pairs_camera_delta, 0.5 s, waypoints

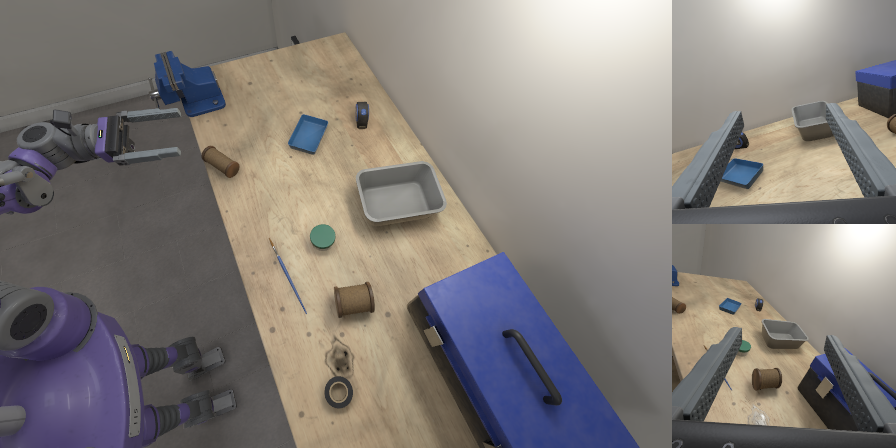R -87 267 315, 28 -79 54, 94 12 -32, 80. L -325 -184 635, 99 -14 5, 15 94 -31, 80. Camera 797, 3 -42 -90

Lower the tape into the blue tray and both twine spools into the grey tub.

R: position x=+3 y=+5 z=-5 rotation rx=-0.1 ry=+0.6 rz=+0.9 | L: position x=+105 y=+61 z=+25 rotation rx=+3.0 ry=+4.7 rz=-8.0
